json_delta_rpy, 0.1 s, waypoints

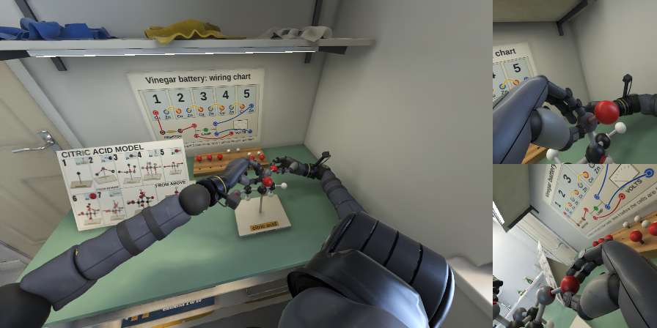R 426 -508 136, 14 99 7, 98 -14 15, 19, tips 13 31 123, 24 65 125, 5 65 125, -10 43 56, -22 42 51. L 383 -349 219, -15 -73 -66, -40 66 -64, 7, tips 16 -36 124, 25 -59 126, 6 -57 126, -10 -40 65, -21 -39 58. Base. Head -42 38. Camera 114 -57 582, 58 -52 -62, -67 -74 0

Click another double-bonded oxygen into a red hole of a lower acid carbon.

{"right": {"position": {"x": -1.0, "y": 15.3, "z": 0.7}, "rotation": {"roll": 0.0, "pitch": -0.3, "yaw": 1.2}, "grip": 0.05, "thumb": {"thumb_x": 6.0, "thumb_y": 34.0, "thumb_z": -15.0}, "index": {"index_x": -3.0, "index_y": -19.0, "index_z": -6.0}, "middle": {"middle_x": 1.0, "middle_y": -19.0, "middle_z": -8.0}, "ring": {"ring_x": -0.1, "ring_y": 0.2, "ring_z": -0.1}, "little": {"little_x": 0.4, "little_y": 0.0, "little_z": -0.1}}, "left": {"position": {"x": -0.1, "y": -7.9, "z": -13.4}, "rotation": {"roll": 0.9, "pitch": 0.0, "yaw": 0.1}, "grip": 0.00, "thumb": {"thumb_x": -0.6, "thumb_y": -7.0, "thumb_z": -1.8}, "index": {"index_x": -1.3, "index_y": 5.1, "index_z": -1.3}, "middle": {"middle_x": -0.1, "middle_y": 3.9, "middle_z": -1.6}, "ring": {"ring_x": 0.0, "ring_y": 0.0, "ring_z": -1.3}, "little": {"little_x": -0.1, "little_y": -1.0, "little_z": -1.3}}, "head": {"pan": 1.0, "tilt": 0.0}}
